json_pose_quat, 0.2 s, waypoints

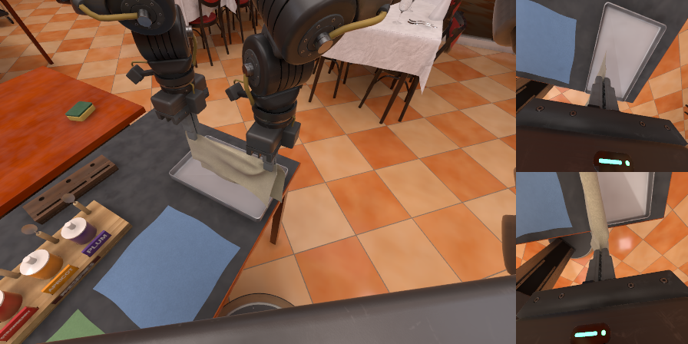R 403 -68 242, 0 0 -100, 84 -54 0, 2. L 516 95 242, 0 0 -100, 84 -54 0, 2. Base. Head -7 53. Camera 124 -10 585, 60 -7 -80, -12 -99 0
{"right": {"position": [0.403, -0.068, 0.242], "rotation": [0.000, -0.877, -0.480, -0.001], "gripper": 0.002}, "left": {"position": [0.516, 0.095, 0.242], "rotation": [0.001, -0.877, -0.480, 0.001], "gripper": 0.002}, "base": [0.000, 0.000, 0.000], "head": [-0.121, 0.919]}

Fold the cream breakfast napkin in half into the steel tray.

{"right": {"position": [0.402, -0.068, 0.242], "rotation": [0.000, -0.875, -0.483, -0.001]}, "left": {"position": [0.517, 0.095, 0.242], "rotation": [0.000, -0.877, -0.480, 0.001], "gripper": 0.003}, "base": [0.000, 0.000, -0.012]}
